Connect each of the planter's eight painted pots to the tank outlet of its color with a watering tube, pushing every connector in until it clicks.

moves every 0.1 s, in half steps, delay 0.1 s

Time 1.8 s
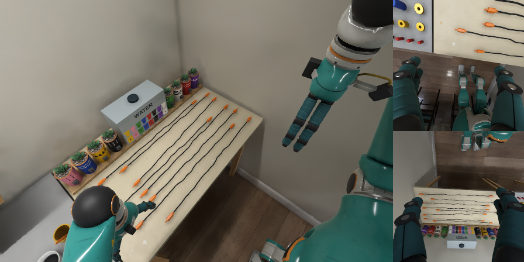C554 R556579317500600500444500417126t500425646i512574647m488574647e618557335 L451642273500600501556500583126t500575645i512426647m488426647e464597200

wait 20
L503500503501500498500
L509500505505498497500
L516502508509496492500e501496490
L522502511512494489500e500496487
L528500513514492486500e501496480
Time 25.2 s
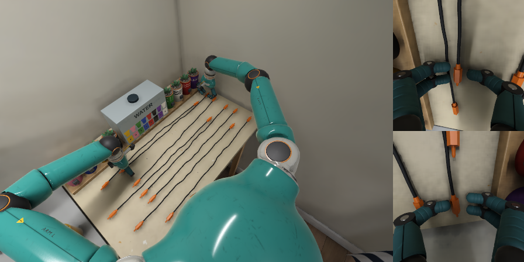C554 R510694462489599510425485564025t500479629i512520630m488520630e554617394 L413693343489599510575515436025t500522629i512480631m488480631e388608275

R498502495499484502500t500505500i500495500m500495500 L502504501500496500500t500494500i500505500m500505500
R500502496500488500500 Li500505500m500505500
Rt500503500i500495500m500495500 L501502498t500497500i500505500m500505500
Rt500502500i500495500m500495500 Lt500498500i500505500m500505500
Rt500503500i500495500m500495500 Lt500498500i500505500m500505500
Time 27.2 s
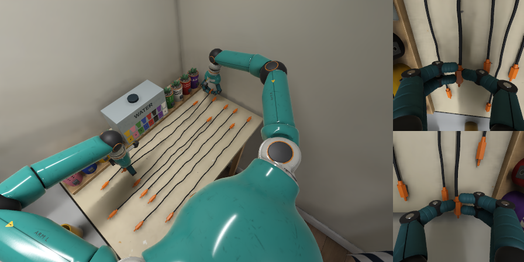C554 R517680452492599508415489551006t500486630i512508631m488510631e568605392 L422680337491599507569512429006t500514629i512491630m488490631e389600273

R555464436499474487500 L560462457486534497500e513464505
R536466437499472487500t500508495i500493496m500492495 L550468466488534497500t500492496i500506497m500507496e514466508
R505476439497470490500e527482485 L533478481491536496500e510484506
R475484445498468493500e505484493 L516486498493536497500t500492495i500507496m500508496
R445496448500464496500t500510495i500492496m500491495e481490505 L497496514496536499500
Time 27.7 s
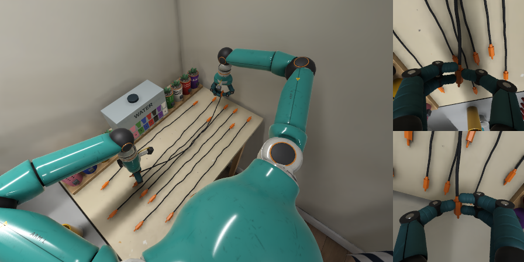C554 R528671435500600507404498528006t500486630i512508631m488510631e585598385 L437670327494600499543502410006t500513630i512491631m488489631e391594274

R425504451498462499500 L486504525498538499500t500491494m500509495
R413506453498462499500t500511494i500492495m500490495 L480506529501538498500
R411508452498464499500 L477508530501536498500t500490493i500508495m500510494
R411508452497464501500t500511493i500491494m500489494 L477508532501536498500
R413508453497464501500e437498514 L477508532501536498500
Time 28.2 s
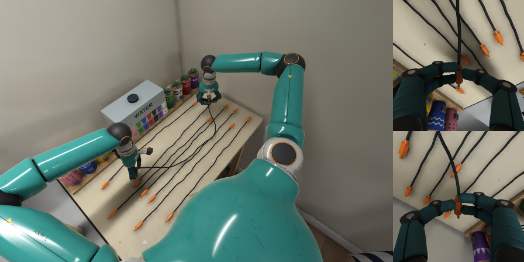C554 R508671421500600506400501494006t500487630i512508631m488510631e575597388 L433671333495600499509500400006t500513630i512491631m488490631e391596276

R411508452499462502500t500512492i500490494m500488493e429494511 L477508530500538500500t500488492i500509494m500511493
R411508454499462502500 L477508530500538500500
R411508454499464502500t500513491i500489493m500487492 L477508530501536498500
R411508452500464500500 L477508532501536498500t500487492i500511494m500512493
R411508452500464500500t500514490 L477508532501538498500e504506512
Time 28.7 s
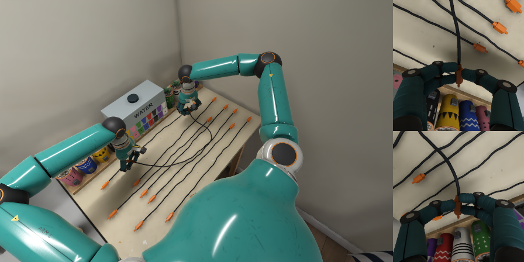C554 R483673408498600505409500459005t500487630i512508631m488510631e556598391 L427673342496600501474500403006t500513630i512491631m488490631e391600279

R413508455497464501500 L477508530500538500500t500486490i500511493m500513492
R419512461497466501500t500515490i500488492m500486491e424510491 L477512530500534500500
R427518473500468500500 L476518529500532500500
R441524492500472500500t500516489i500487491m500485490 L474526528501528498500t500485489i500512492m500514491
R455530506499478502500 L472530528503522499500
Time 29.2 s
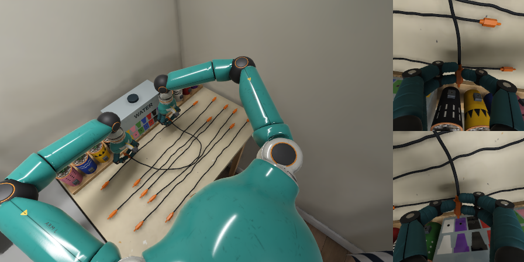C554 R460677397497600504427500432005t500487630i512508631m488510631e535601390 L421676350497600501443499418006t500513630i512491631m488490631e392604282

R469530513499484502500 L476530523502514501500
R481522514502490501500 L483522517499510502500
R492512510502496501500 L491512507
hold
R500500500 L500500500502500501500
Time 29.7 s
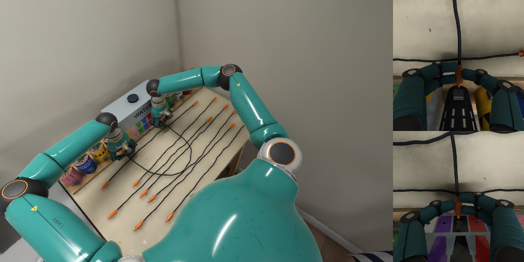C554 R452683400496600503437500422005t500487630i512508631m488510631e527607389 L415683355497600502433499426006t500513630i512491631m488490631e393609285

hold
R497500501 L497500501
R490502504 L491502507500502500500
R480506507 L484504513
R479506509 L486504514500502500500
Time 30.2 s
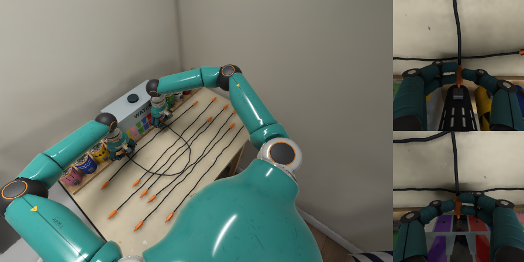C554 R451683400496600503437500423005t500487630i512508631m488510631e526607388 L414683356497600503432500426006t500513630i512491631m488490631e393609285

R486500509 L489500513
R487496510 L489498511
R487496510 L488496508
R487496512 L487496512
R484496513 L483496515
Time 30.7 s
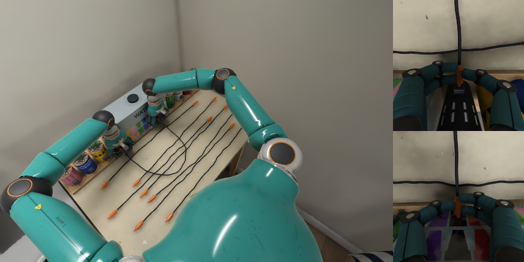C554 R447684402496600503437500423005t500487630i512508631m488510631e521610387 L411683359497600502432500427006t500513630i512492631m488490631e394611287

R482496512 L483498515
R481498514 L481498516
R484498513 L483498515502500501500
hold
R493498508 L493500506e502490501
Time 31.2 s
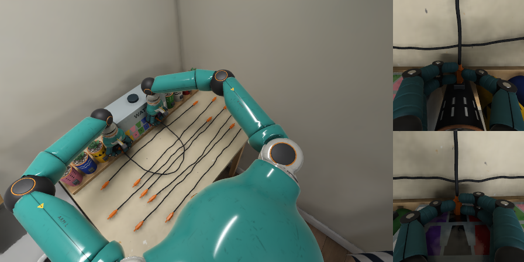C554 R446684404496600504437500423005t500487630i512508631m488510631e520610386 L410683360498600502432500427005t500513630i512492631m488490631e395611288

R497500503 L497502503
L497502501
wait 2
R497500501t500509495i500493496m500492496 L499500502t500491495i500507497m500508496
Rt500500499i500499500m500499500 L500500500t500499500i500501500m500501500
R500500500t500498500i500501500m500502500 Lt500502500i500499500m500498500
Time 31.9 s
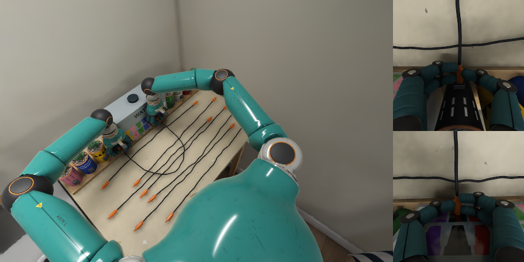C554 R446684404496600504437500423005t500487630i512508631m488510631e520610386 L410683360497600502432500427005t500513630i512492631m488490631e395610287

Rt500497500i500503500m500503500 L500502500t500503500i500497500m500497500
Rt500496500i500505500m500505500 Lt500504500i500496500m500496500
R500500500t500492501i500510500m500509500 L501500498t500508501i500490500m500492500
R503490499t500493500i500510500m500509499 L503490497t500507500i500490500m500492500
R504476495t500496499i500508500m500506499e503482499 L503476497t500504499m500494499
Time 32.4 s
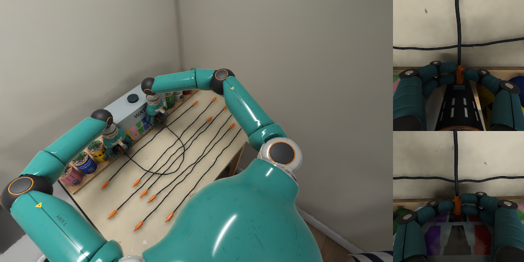C554 R446683404496600504437500423015t500482630i512513631m488515632e521610386 L410683360497600502432500427015t500518630i512487631m488485631e394610287

R510462491498504499500t500499499e509468499 L509462493500494500500t500501499
R517456485500510500500e518466503 L516456487500488500500
R527460481501520498500t500501500 L526460478500480500500
R533466476501528498500 L530464473500474500500
R538472481501532498500 L526472467498468499500
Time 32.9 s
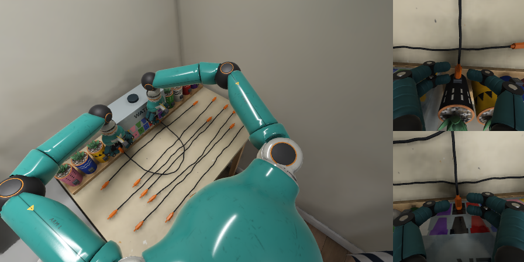C554 R450674400496600504431500428026t500478629i512520631m488521631e525603387 L414674357497600502438500421025t500522629i512479631m488480631e394604285

R542480486501534498500 L520480461498464499500
R542486497499536497500 L511488457498464499500
R541494505499536497500 L502494456501464498500
R541500512499536497500e529488503 L495500457501464498500e485486466
R542502514500536496500 L494502457498464499500
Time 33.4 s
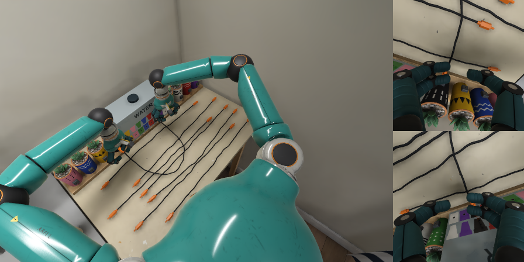C554 R461669398499600505411501454025t500478629i512521631m488521631e535597389 L418669346497600501467500406025t500522629i512479631m488480631e391600277

R544500515500536496500 L494500455498464499500
R544502515500536496500 L494502455499464497500
R544502515499536497500 L494502455499464497500
R544502515499536497500 L494502455500464500500
R544502515500536496500 L494502455500464500500
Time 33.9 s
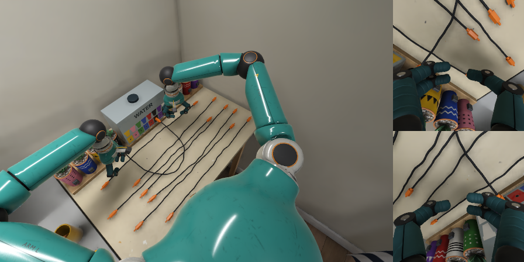C554 R473670402503600504401504487025t500478629i512521631m488521631e543596390 L416669334498600500501500400025t500522629i512479631m488480631e387598267

R542502514500536496500 L492502454498464499500
R542502514499536497500e528494500 L492502454498464499500
R543502517499536497500e530492499 L494502455500464500500
R543500517499536497500e532498500 L494502455501464498500
R542500514497536497500e530498499 L494502455501464498500
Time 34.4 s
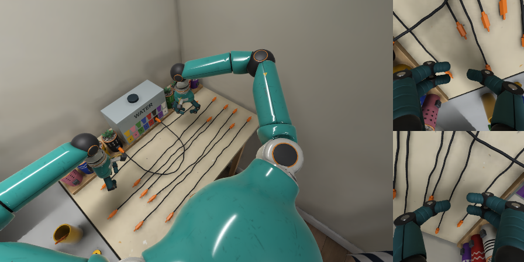C554 R485670406507600501403507522025t500478629i512521631m488521631e552594390 L414670321498600500535500406025t500522629i512479631m488480631e384597255

R542502514497536497500 L494502455498464499500
R541500516498536499500 L494500457500464500500
R544504515498534499500 L494504455501464498500
R546506514497532497500 L495506453501466498500
R549516513497526497500 L496516449500474500500
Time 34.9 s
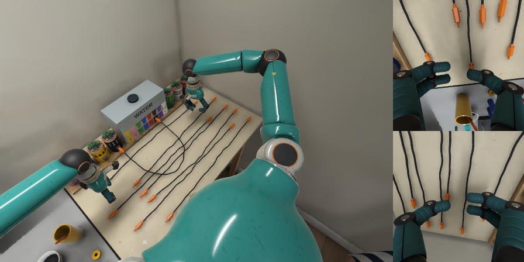C554 R497671410508600496416509553025t500478629i512521631m488521631e561595390 L413670309500600500565500424025t500522629i512479631m488480631e383596242

R549524511498518499500 L498524450500482500500
R544528509500510500500 L500526457498490499500
R532524506 L500522468
R516514502 L501514481
R504504501
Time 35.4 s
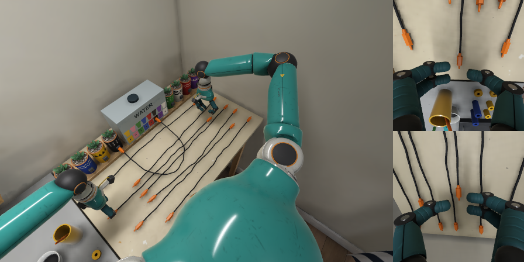C554 R509677413508599493425511565025t500478629i512521631m488521631e570597389 L412676296500600500576500435025t500522629i512479631m488480631e383598230

hold
hold
R501510498 L501512503e500496506
R503524499e503500499 L501526503
R505538498501502503500e502504501 L500538504
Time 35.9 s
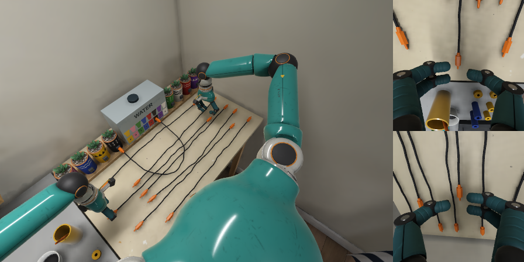C554 R509679413508599493425511565025t500478629i512521631m488521631e571598389 L412679296500600500576500435025t500522629i512479631m488480631e384598230

R503544497 L500546504
R503550497 L499552502500498500500
R500548500 L500548500
R500538500 L500538500
R500526500 L500526500
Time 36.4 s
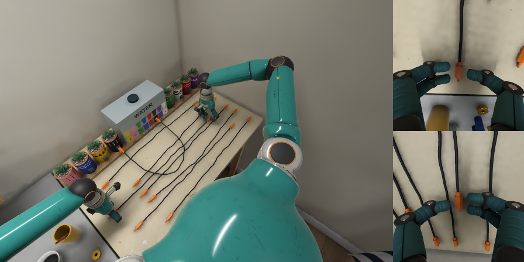C554 R510691412507600494425509565025t500479629i512521631m488521631e569601390 L412691297500600499576500435025t500522629i512479631m488480631e382602235

R500514500 L500514500
hold
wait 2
R503502499t500505500i500495500m500495500 L501502498t500493500i500505500m500505500
R503506499 L501504498
Ri500495500m500495500 L501504498i500505500m500505500
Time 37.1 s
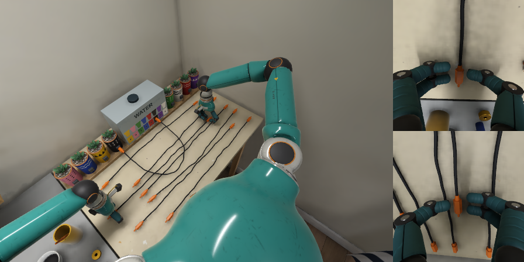C554 R510694412507600494425509566023t500479629i512520631m488520631e569603391 L412694297500600500576500435024t500521629i512480631m488480631e382604236

R500502500t500503500i500495500m500495500 Lt500497500i500506500m500505500
Ri500495500m500495500 Lt500498500i500506500m500505500
Rt500503500i500495500m500495500 Lt500498500i500506500m500505500
Rt500503500i500495500m500495500 Lt500499500i500506500m500502500
Rt500504500i500495500m500495500 Lt500502500i500506500m500499500
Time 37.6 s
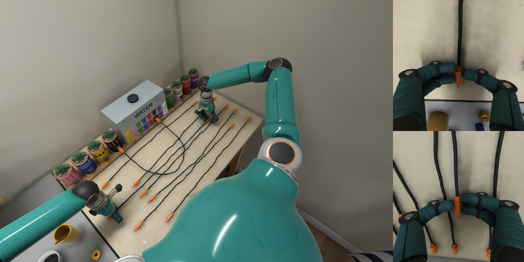C554 R510694412507600494425509566010t500485630i512512631m488512631e569603391 L412694296500600500576500435009t500514630i512489631m488487631e381604236

Rt500499500i500495500m500500499 Lt500500499i500501499m500501499
Ri500495499m500500499 Lt500496498i500503498m500504498
Rt500506496i500496497m500494497
Rt500513492i500493494m500490495
R501500498t500518489i500490492m500487493 L500498500
